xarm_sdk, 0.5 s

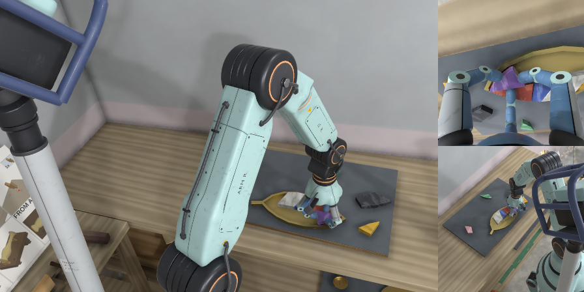R 345 -220 34, 0 0 -100, 79 61 0, 30, tips 0 -24 133, 18 11 132, -21 12 133. Base. Camera -402 -207 900, 74 25 -62, 22 -97 -13
arm.set_servo_cartesian([345.4, -219.8, 34.5, 179.9, -0.1, 127.4])
arm.set_gripper_position(181)
arm.move_thumb(0.0, -24.3, 132.9)
arm.move_index(18.1, 11.1, 132.4)
arm.move_middle(-20.8, 11.8, 133.0)
base.move(0.0, 0.0, 0.0)

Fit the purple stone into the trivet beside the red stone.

arm.set_servo_cartesian([344.5, -222.6, 34.4, 179.9, -0.1, 127.4])
arm.set_gripper_position(93)
arm.move_thumb(0.0, -23.8, 132.4)
arm.move_index(17.6, 11.1, 131.9)
arm.move_middle(-20.3, 11.3, 132.5)
base.move(-0.1, 0.0, 0.0)
